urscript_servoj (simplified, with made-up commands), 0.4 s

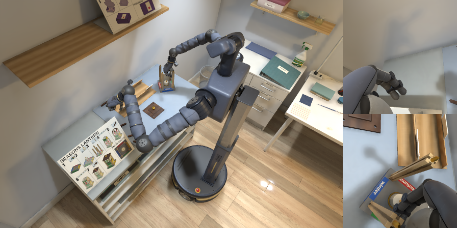R joints 86 43 -118 80 96 -48 -13, 543 -279 148, -29 -33 -90, 60 67 -44, 0, tips 14 36 125, 23 51 124, 7 51 124, -10 43 56, -22 42 51. L joints 45 56 -38 110 38 -90 58, 562 350 328, 0 0 -100, -91 -42 0, 37, tips 15 -21 125, 24 -73 126, 6 -73 126, -10 -40 66, -21 -39 60. Torso joints 876. Base. Camera -163 907 1415, 30 -53 -79, -84 -54 4
right: servoj([1.4985, 0.7554, -2.0636, 1.3903, 1.6684, -0.8366, -0.2328])
right: rq_move(254)
right: set_thumb([0.014, 0.036, 0.125])
right: set_index([0.023, 0.051, 0.124])
right: set_middle([0.007, 0.051, 0.124])
right: set_ring([-0.010, 0.043, 0.056])
right: set_little([-0.022, 0.042, 0.051])
left: servoj([0.7862, 0.9792, -0.6582, 1.9164, 0.6688, -1.5772, 1.0196])
left: rq_move(156)
left: set_thumb([0.015, -0.021, 0.125])
left: set_index([0.024, -0.073, 0.126])
left: set_middle([0.006, -0.073, 0.126])
left: set_ring([-0.010, -0.040, 0.066])
left: set_little([-0.021, -0.039, 0.060])
set_torso([0.876])
set_base([0.000, 0.000, 0.0000])

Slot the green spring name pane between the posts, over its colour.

right: servoj([1.4256, 0.7269, -2.0554, 1.3277, 1.6580, -0.7937, -0.2540])
right: rq_move(255)
right: set_thumb([0.014, 0.049, 0.120])
right: set_index([0.023, 0.049, 0.124])
right: set_middle([0.005, 0.042, 0.119])
left: servoj([0.7857, 0.9797, -0.6579, 1.9179, 0.6692, -1.5777, 1.0206])
left: rq_move(155)
left: set_thumb([0.015, -0.020, 0.125])
left: set_middle([0.006, -0.074, 0.126])
left: set_ring([-0.010, -0.041, 0.066])
set_base([0.000, 0.000, -0.0006])
